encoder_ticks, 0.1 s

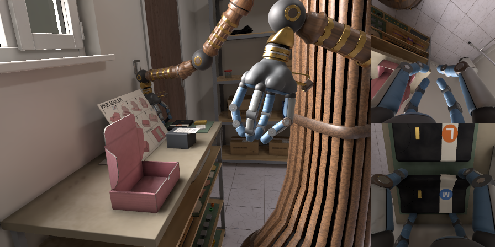R joints 49 36 -4 50 -1 -95 -61, 515 -731 40, -16 9 -98, 96 27 -13, 157, tips 0 -95 180, 95 -1 180, 0 82 179, -82 -1 179. L joints -50 -36 54 143 26 -99 -29, 418 355 240, 31 1 -95, -67 71 -22, 36, tips 0 28 179, 28 0 179, 0 -28 178, -28 0 179. Torso joints 578. Base. Camera 735 966 454, -22 -94 -25, -96 25 -8
2606,2453,2002,2612,2042,967,1353,157,0,-95,180,95,-1,180,0,82,179,-82,-1,179,1474,1639,2663,3675,2343,926,1717,36,0,28,179,28,0,179,0,-28,178,-28,0,179,578,0,0,2048

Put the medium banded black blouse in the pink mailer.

2606,2454,1998,2606,2034,947,1356,139,0,-89,182,84,-1,182,1,69,179,-70,-1,180,1474,1640,2663,3676,2343,926,1717,36,0,27,179,28,0,178,0,-28,178,-28,0,178,578,0,0,2048
